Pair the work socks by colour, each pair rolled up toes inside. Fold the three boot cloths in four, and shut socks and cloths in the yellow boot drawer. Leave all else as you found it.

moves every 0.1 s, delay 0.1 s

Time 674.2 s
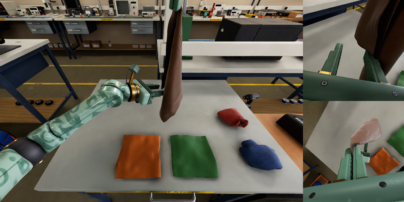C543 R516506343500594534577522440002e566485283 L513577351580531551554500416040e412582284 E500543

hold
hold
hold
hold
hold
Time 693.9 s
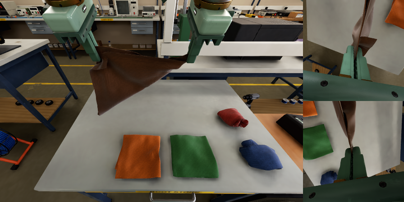C543 R528533329499595530499470595002e592510293 L463533329500595531501531405002e403512288 E500543

hold
hold
hold
hold
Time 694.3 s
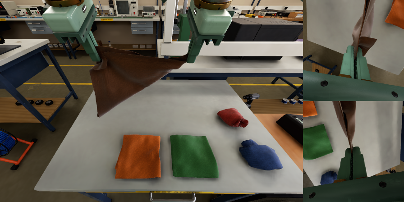C543 R528533329499595530499470595002e592510293 L463533329500595531501531405002e403512288 E500543

hold
hold
hold
hold
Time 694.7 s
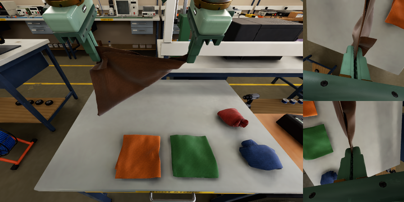C543 R528533329499595530499470595002e592510293 L463533329500595531501531405002e403512288 E500543

hold
hold
hold
hold
L498500500500500500508
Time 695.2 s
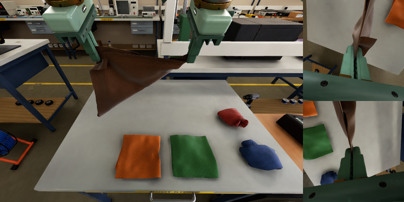C543 R528533329499595530499470595002e592510293 L463533329500595531501531405002e403512288 E500543

hold
L498500500
L497499500
L497499500
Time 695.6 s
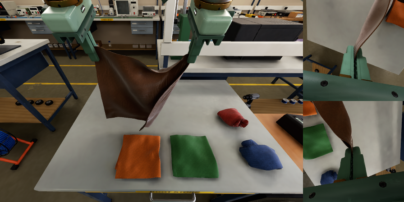C543 R529533329500595530500470595002e592510293 L462533329500595531501531405002e402512287 E500543

L497500500
L496500499
L496499499
R500499499501499500500 L496499500
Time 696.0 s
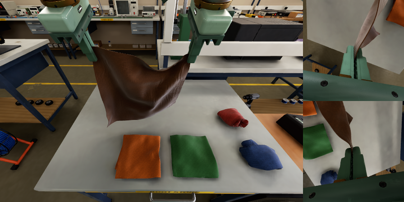C543 R529533329500595530500470595002e592510293 L461533329500595531501531405002e401512287 E500543

L497500500
R500500499500500500500 L497500500
hold
L499499499
